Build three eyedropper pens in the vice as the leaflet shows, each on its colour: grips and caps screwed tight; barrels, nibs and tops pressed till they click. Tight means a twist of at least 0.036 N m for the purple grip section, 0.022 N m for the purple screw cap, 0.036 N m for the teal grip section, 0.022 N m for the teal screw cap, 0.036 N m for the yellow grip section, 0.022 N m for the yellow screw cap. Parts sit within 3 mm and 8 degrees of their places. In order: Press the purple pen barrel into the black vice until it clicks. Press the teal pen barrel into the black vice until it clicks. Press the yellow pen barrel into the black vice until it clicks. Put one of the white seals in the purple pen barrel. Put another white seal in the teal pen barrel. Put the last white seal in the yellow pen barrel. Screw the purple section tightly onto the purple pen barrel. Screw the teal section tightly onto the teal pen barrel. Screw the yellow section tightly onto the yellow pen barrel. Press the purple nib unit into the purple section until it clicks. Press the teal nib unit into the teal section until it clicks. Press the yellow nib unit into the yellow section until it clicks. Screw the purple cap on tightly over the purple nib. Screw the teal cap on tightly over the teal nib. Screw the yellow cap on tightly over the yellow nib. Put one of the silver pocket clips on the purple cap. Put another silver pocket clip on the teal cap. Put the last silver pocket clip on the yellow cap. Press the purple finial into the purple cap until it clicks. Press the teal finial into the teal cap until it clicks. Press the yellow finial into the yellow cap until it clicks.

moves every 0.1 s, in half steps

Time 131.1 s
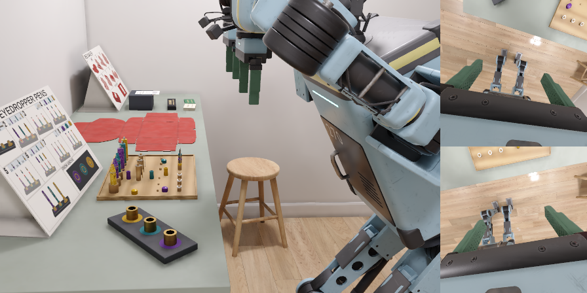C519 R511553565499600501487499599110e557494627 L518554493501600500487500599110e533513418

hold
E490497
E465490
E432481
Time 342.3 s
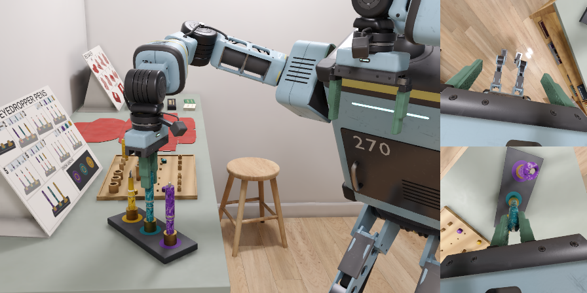C519 R464600474500600500458500409019e486530547 L566554441500600501429500571110e623513390

R498502500502606500500
R498502500500606500500
R498502502500606500500e502494498
R500504502502606500500
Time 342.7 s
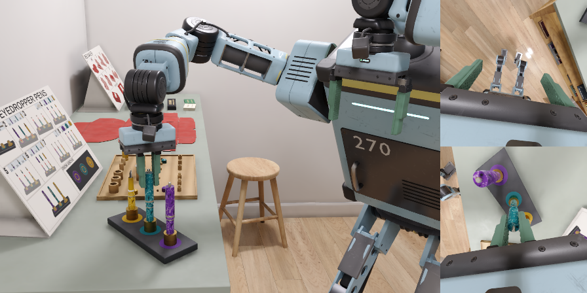C519 R464600474500600499405499467019e487528547 L566554441500600501429500571110e623513390

R500504500502608500500
R500504500502606500500
R498504502502606500500
R498504502500606500500
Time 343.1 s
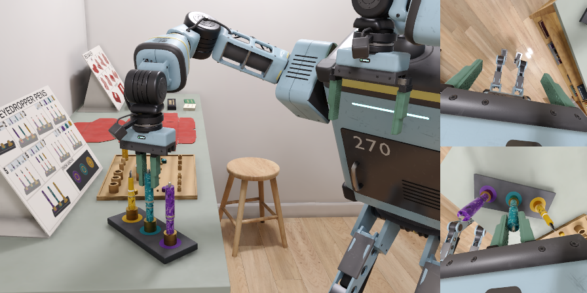C519 R464600474499600500411499546019e488525545 L566554441500600501429500571110e623513390

R498504502502608500500e503492496
R500504502502608500500
R500504500502606500500
R500504502502606500500
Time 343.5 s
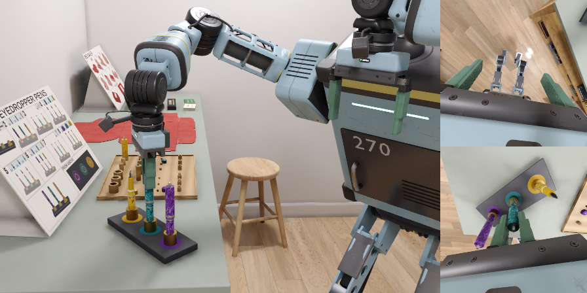C519 R464601474499600500472500596019e489522544 L566554441500600501429500571110e623513390

R498504502500608500500
R498504502500606500500
R498504502502606500500
R500504500502606500500
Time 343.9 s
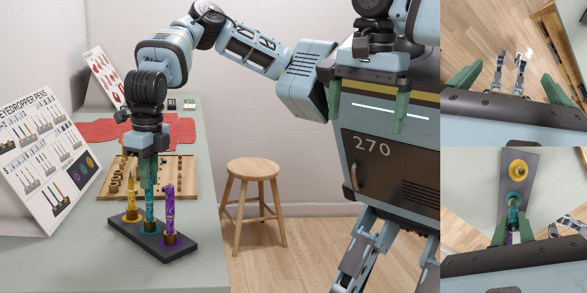C519 R464601474499600500550500587019e491518542 L566554441500600501429500571110e623513390

R500504502502606500500
R500504502500606500500
R498504502500602500500
R498504500502584500500e501498494
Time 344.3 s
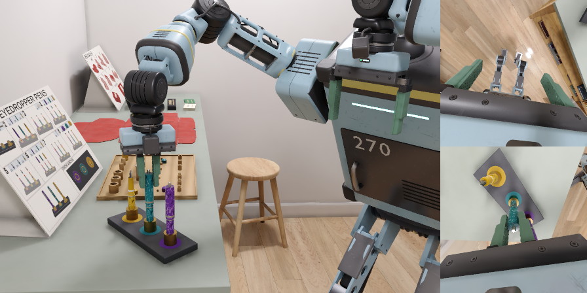C519 R464601474499600500596501527019e493514539 L566554441500600501429500571110e623513390

R500504500502560500500e493512505
R500504502500532500500
R500504502500510500500
hold
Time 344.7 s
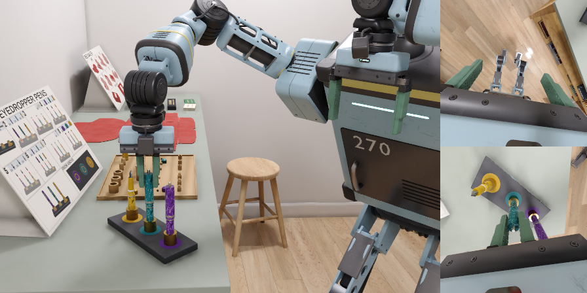C519 R464601474499600500600501506019e493515540 L566554441500600501429500571110e623513390

hold
R500500500500500500500
hold
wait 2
R500502500502476500510e491518507
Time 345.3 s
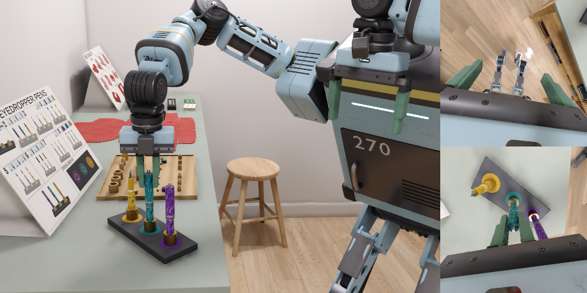C519 R464601474499600500600501508019e493515540 L566554441500600501429500571110e623513390

R500504500502450502508
R500504500500426502500
R502500498500406500500
R502498498500396500500
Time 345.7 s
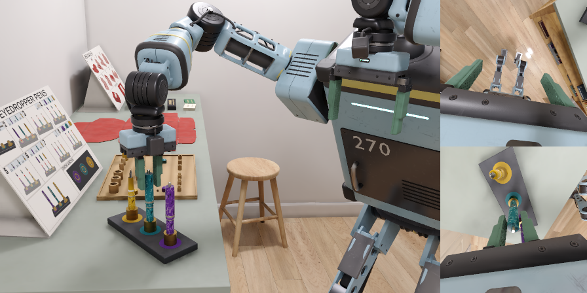C519 R464601474499600501577501564027e490519542 L566554441500600501429500571110e623513390

R500500500500396500500
R500500500500394500500
R500500500500396500500
R500500500500396500500
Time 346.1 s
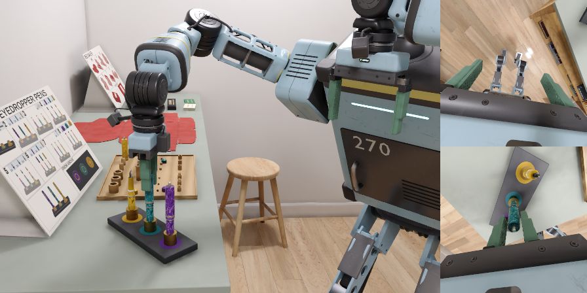C519 R464601474499600500508500600027e489523544 L566554441500600501429500571110e623513390

R500500500500396500500
R500502500500394500500
R500500500500394500500
R500500498500396500500
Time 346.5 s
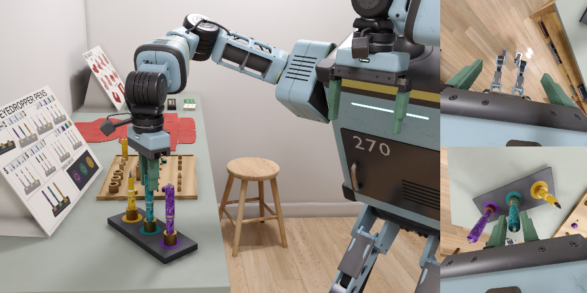C519 R464601474499600500434500575027e488526546 L566554441500600501429500571110e623513390

R500500498500396500500
R500500500500396500500e495516505
R500500500500394500500
R500500500500394502500
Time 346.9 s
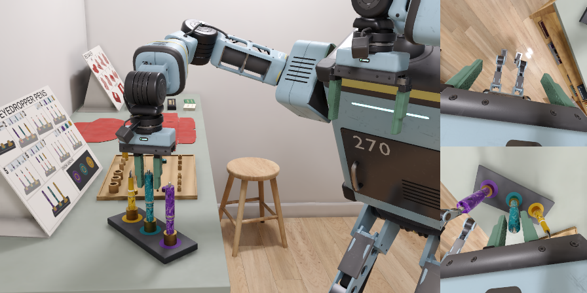C519 R464601474500600500400500506027e487529546 L566554441500600501429500571110e623513390

R500500500500396502500
R500500500500396500500
R500500500500396500500
R500500500500394500500e497514504
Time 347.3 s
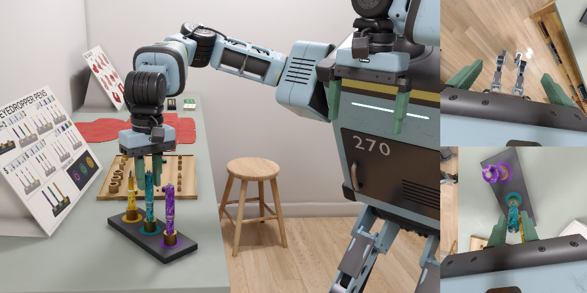C519 R464601474499600500426500433027e486531547 L566554441500600501429500571110e623513390

R500500502500394500500
R500500500500396500500
R502500500500394500500
R500500500500394500500
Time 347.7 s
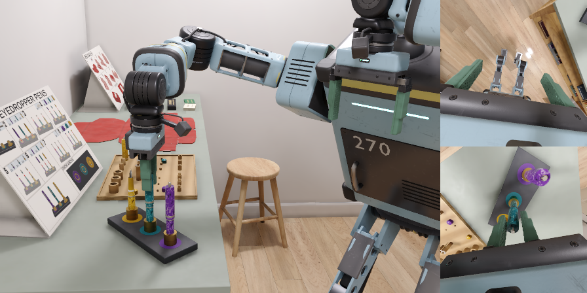C519 R464601474500600500497500400027e486533547 L566554441500600501429500571110e623513390

R500500500500396500500
R500500500500396500500e496514500
R500500500500398500500
R498502500500418500500
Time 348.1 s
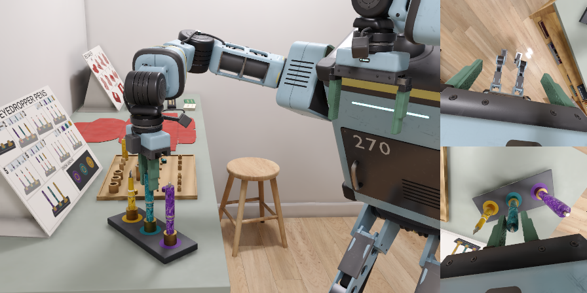C519 R464601474500600501567501425027e485535548 L566554441500600501429500571110e623513390

R500502500500444500490
R500500500500490500500
R500500500500536500500
R500500500500574500500
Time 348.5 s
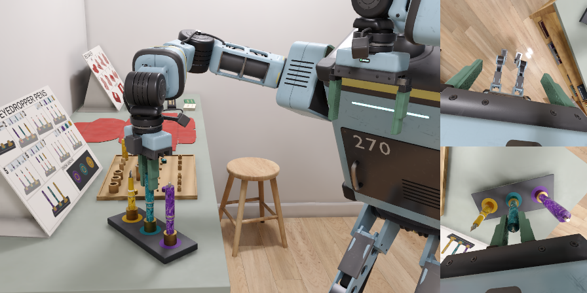C519 R464601474500600501563501423019e485535547 L566554441500600501429500571110e623513390

R500500500500598500500
R500500500500606500497e502494504
R500500500500606500500
R500500500500606500500
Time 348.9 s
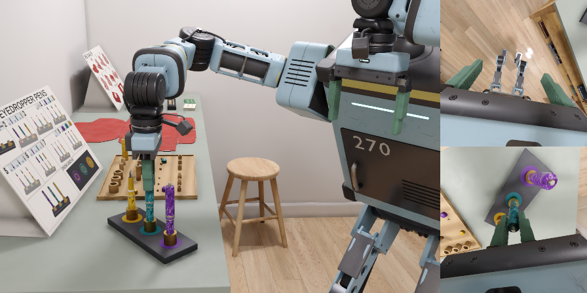C519 R464602474500600500489500401019e485534548 L566554441500600501429500571110e623513390

R500500500500608500500e502492500
R500500500502608500500
R500500500502608500500
R500500500500608500500e502492498
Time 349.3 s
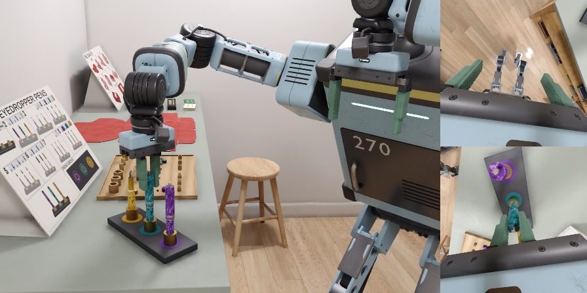C519 R464602474500600500420500440019e486531547 L566554441500600501429500571110e623513390

R500500500500606500500
R500500500502608500500
R500500500502606500500e501494496
R500500500500606500500
